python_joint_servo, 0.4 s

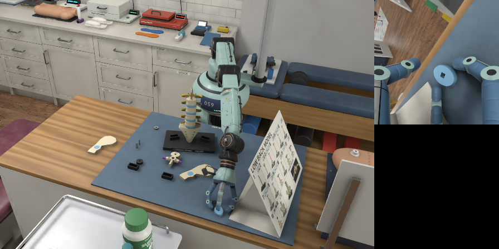R joints -20 77 38 -47 17 -126, 838 260 36, 76 7 -64, -64 -6 -77, 57, tips 0 -37 147, 31 18 146, -31 18 146. Torso joints 321. Base. Camera 1756 451 1054, -77 -28 -57, -36 93 3
arm.servo_j([-0.353, 1.342, 0.671, -0.824, 0.296, -2.193])
arm.gripper.move(0.057)
arm.move_thumb(0.000, -0.037, 0.147)
arm.move_index(0.031, 0.018, 0.146)
arm.move_middle(-0.031, 0.018, 0.146)
torso.move(0.321)
base.move(0.000, 0.000, 0.000)

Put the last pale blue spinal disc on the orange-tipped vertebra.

arm.servo_j([-0.352, 1.367, 0.628, -0.788, 0.304, -2.233])
arm.move_thumb(0.000, -0.036, 0.146)
arm.move_index(0.032, 0.018, 0.147)
arm.move_middle(-0.032, 0.018, 0.146)
